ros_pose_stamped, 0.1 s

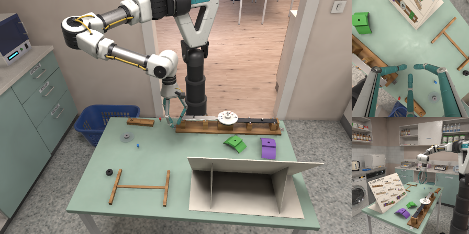R 376 -270 153, 12 -2 -99, -19 -98 0, 23, tips 0 -18 200, 15 9 200, -16 9 199. Base. Camera 1171 -495 877, -74 22 -64, 34 94 -7
pose: {position: {x: 0.3758, y: -0.2700, z: 0.1532}, orientation: {x: 0.994, y: -0.094, z: 0.061, w: 0.004}}
gripper: {position: 0.0234}
thumb: {thumb_x: 0.0000, thumb_y: -0.0181, thumb_z: 0.1996}
index: {index_x: 0.0154, index_y: 0.0090, index_z: 0.1997}
middle: {middle_x: -0.0159, middle_y: 0.0091, middle_z: 0.1995}
base: {forward: 0.0000, left: 0.0000, turn_left: 0.000}

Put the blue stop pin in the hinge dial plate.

pose: {position: {x: 0.3584, y: -0.3517, z: 0.1399}, orientation: {x: 0.983, y: -0.181, z: 0.043, w: 0.011}}
thumb: {thumb_x: 0.0000, thumb_y: -0.0183, thumb_z: 0.1996}
index: {index_x: 0.0157, index_y: 0.0093, index_z: 0.1998}
middle: {middle_x: -0.0159, middle_y: 0.0096, middle_z: 0.1996}
base: {forward: 0.0000, left: -0.0001, turn_left: 0.000}
